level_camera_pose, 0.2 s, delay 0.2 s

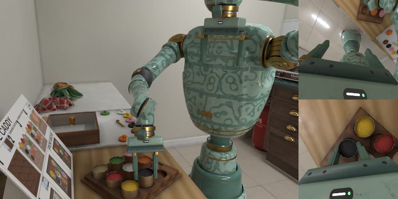R -3 425 636, 4 94 -33, -99 -1 -16, 49. L 219 74 719, 0 100 1, -70 -1 71, 110. Base. Camera 1296, 1 27 96, 100 -2 0
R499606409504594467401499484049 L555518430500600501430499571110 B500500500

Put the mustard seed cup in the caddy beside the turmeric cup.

R499609409504594467401499484039
